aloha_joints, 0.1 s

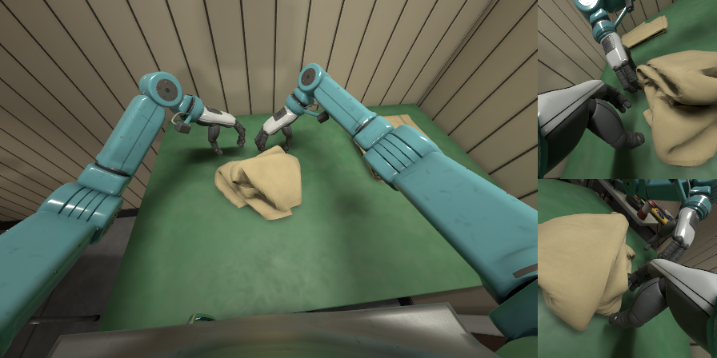R joints 79 7 -50 43 84 -87 -69, 597 -54 45, -7 0 -100, -13 99 0, 60, tips 15 9 124, 21 84 125, 4 84 125. L joints 64 19 -36 81 65 -84 -19, 583 87 77, -12 -7 -99, -52 86 0, 55, tips 15 -12 124, 21 -82 125, 4 -82 125. Torso joints 225. Base. Head -4 54. Camera 175 -5 468, 58 -4 -81, -7 -100 0
[1.121, 0.334, -0.620, 1.418, 1.136, -1.472, -0.332, 0.57, 0.015, -0.012, 0.124, 0.021, -0.082, 0.125, 0.004, -0.082, 0.125, 1.385, 0.126, -0.872, 0.758, 1.473, -1.522, -1.210, 0.62, 0.015, 0.009, 0.124, 0.021, 0.084, 0.125, 0.004, 0.084, 0.125, 0.225, 0.000, 0.000, 0.000, -0.067, 0.950]

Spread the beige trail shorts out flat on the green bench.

[1.123, 0.332, -0.620, 1.412, 1.141, -1.474, -0.343, 0.57, 0.015, -0.012, 0.124, 0.021, -0.082, 0.125, 0.004, -0.082, 0.125, 1.381, 0.118, -0.875, 0.740, 1.470, -1.520, -1.224, 0.62, 0.016, 0.009, 0.125, 0.021, 0.084, 0.125, 0.004, 0.084, 0.125, 0.225, 0.000, 0.000, 0.000, -0.067, 0.950]
